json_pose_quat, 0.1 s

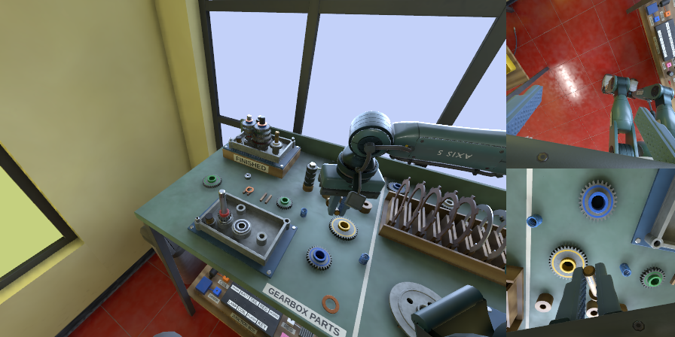R 360 -327 110, 9 -3 -100, 44 90 1, 13. L 320 368 270, -1 0 -100, 0 -100 0, 110. Base. Head -20 38. Camera 111 -30 491, 74 -27 -61, -34 -94 0
{"right": {"position": [0.360, -0.327, 0.110], "rotation": [0.047, 0.226, 0.973, -0.006], "gripper": 0.013}, "left": {"position": [0.320, 0.368, 0.270], "rotation": [0.000, 1.000, 0.000, -0.003], "gripper": 0.110}, "base": [0.000, 0.000, 0.000], "head": [-0.350, 0.659]}

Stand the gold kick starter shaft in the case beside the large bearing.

{"right": {"position": [0.364, -0.311, 0.116], "rotation": [-0.008, 0.280, 0.960, 0.014], "gripper": 0.000}}
